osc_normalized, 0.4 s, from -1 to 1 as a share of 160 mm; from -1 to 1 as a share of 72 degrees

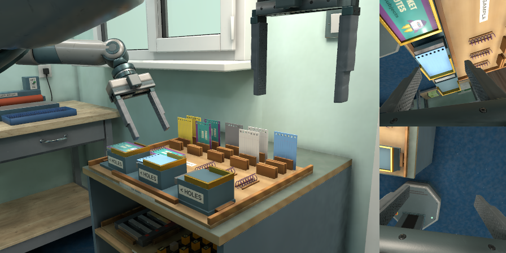R 528 -233 290, 0 0 -100, 0 -100 0, 128. L 581 233 142, 1 -58 -81, 98 -14 11, 86. Base. Camera 42 -500 360, 67 71 -23, 72 -69 -3

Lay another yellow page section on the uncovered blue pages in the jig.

[0.000, 0.000, 0.000, 0.000, 0.000, 0.000, -1.00, 0.329, 0.286, 0.024, 0.240, -0.250, -0.261, -0.34, 0.000, 0.000, 0.000]
